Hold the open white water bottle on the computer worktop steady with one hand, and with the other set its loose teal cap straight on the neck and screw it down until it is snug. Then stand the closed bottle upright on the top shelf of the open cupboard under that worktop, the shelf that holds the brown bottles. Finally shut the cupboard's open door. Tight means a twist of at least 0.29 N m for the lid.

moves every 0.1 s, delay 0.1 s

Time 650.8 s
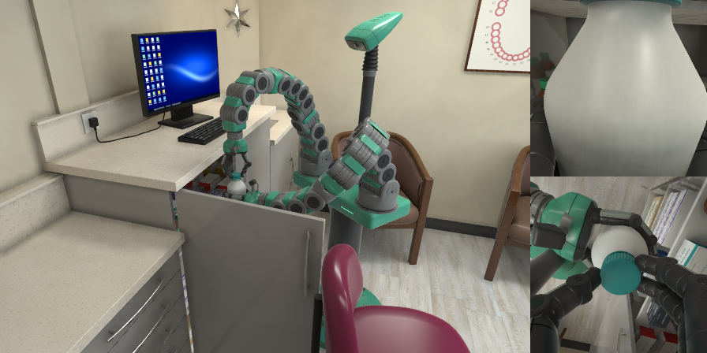C524 R472644574500600500400500506028t500477645i512522646m488523646e512562621 L462666577409500541541500591022t500526643i512487644m488487644e566622527

R500500500500553500500
R500501500500546500500
R500501500499532499500 L500500500
R500500500499521499500
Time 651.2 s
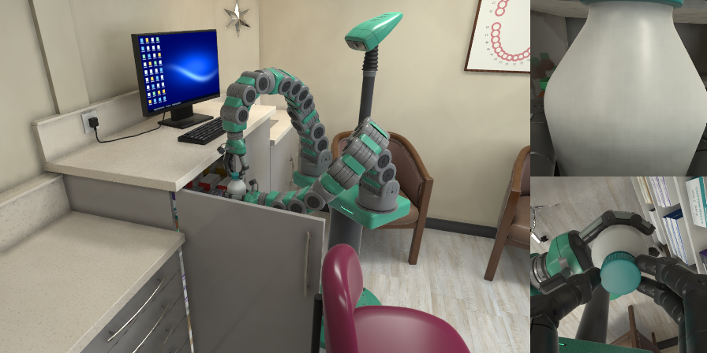C524 R472644574500600500429500570028t500477645i512522646m488523646e513563621 L462666578409500541541501591022t500526643i512487644m488487644e566622527

R500500500500517500500
R500500500500516500500
R500500500499517500500
R500500500499517499500
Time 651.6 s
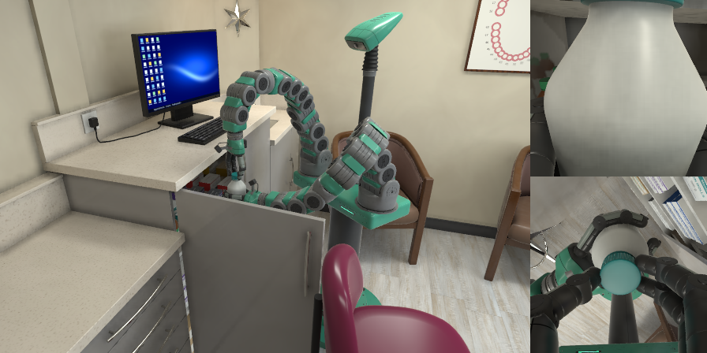C524 R472644574500600500449500586028t500477645i512522646m488523646e513563621 L462666578409500542542501591022t500526643i512487644m488487644e566622527

R500500500500517499500
R500500500500516500500
R500500501499513500500
R500500501499510500500 L500499499501498500500
